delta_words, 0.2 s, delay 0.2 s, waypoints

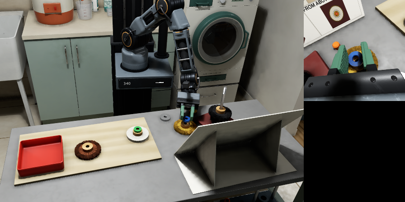R 179 746 983, -10 43 -90, -99 -1 11, 29. Camera 814, 2 57 82, 100 -4 0

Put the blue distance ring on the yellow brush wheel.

R left 1 down 18 tipaway 0 close 29
